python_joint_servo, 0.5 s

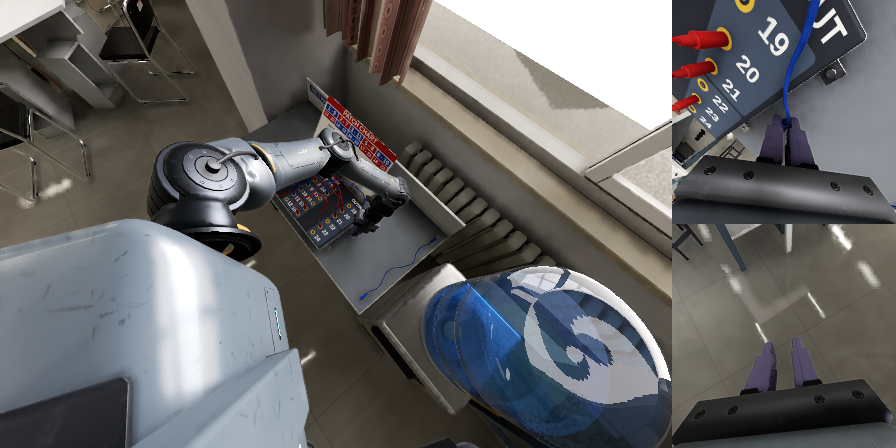R joints -2 3 -116 73 -35 -48 145, -278 33 820, -51 5 -86, -1 100 7, 24. L joints 48 35 -90 55 -75 -4 -10, 340 335 842, -44 -3 -90, 80 -47 -37, 11. Torso joints 638. Base. Head 74 69. Camera 175 54 1745, 10 35 -93, 96 -27 0
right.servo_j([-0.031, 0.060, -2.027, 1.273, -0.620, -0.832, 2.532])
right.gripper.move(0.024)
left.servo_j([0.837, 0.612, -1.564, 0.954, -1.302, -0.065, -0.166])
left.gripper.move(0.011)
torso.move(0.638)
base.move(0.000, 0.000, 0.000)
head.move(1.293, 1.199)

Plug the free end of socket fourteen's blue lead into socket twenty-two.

left.servo_j([0.786, 1.059, -1.473, 1.542, -1.078, -0.026, -0.542])
left.gripper.move(0.000)
